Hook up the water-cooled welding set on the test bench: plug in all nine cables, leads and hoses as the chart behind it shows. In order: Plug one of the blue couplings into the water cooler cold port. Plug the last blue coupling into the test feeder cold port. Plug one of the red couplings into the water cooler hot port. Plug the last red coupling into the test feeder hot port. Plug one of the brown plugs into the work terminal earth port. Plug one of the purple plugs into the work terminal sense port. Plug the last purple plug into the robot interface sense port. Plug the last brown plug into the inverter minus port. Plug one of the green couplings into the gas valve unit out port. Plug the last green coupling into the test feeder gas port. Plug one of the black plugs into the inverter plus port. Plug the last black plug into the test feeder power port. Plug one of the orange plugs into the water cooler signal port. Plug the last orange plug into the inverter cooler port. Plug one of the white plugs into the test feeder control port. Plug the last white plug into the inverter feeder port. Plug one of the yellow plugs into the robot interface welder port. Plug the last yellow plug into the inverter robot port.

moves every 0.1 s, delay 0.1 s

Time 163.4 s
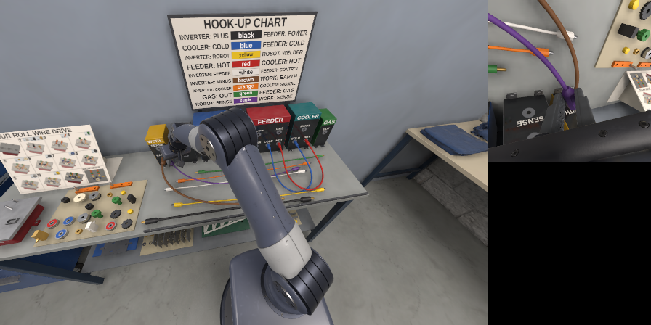C548 R417641376449585515428468438018e497552312 E492548

R473500507496517504500
R472503512496517504500
R473505516495517504500
R478506517495517504500
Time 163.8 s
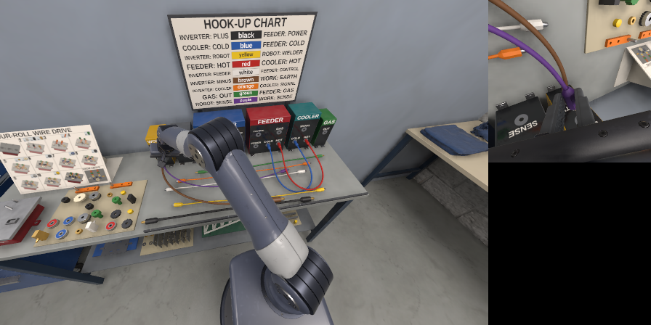C548 R405642380450584522417460461018e490559313 E492548

R483506517496516503500
R487504519498511502500
R491502519499505501500
R496500512
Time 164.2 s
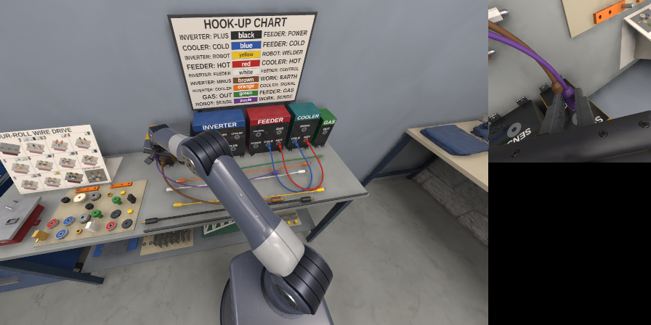C548 R396645388452583527412455482018e483569317 E492548

R500499503
hold
hold
hold
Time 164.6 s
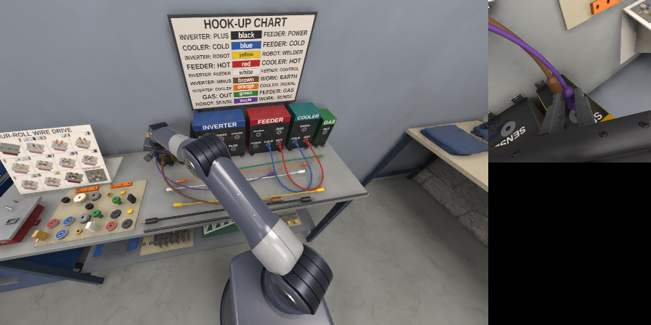C548 R395645391452583528412455484018e482573319 E492548

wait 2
R501499504
R500500508
R500500509
R499498508
